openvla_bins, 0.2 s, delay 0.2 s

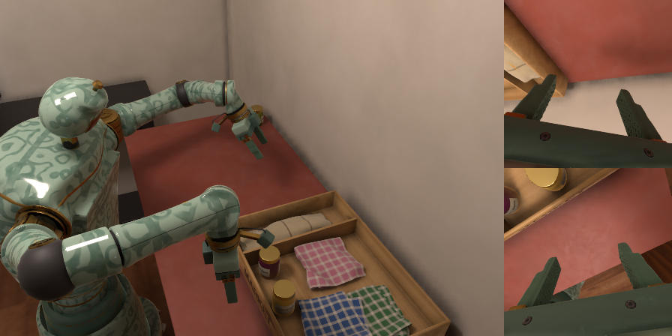R -45 241 883, 8 81 58, 9 58 -81, 74. L 28 -65 1311, 52 74 43, 18 -58 79, 78. Base. Camera 906, -1 -80 -60

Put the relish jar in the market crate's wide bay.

128 128 128 128 128 128 172 126 109 154 130 114 117 180 128 128 128
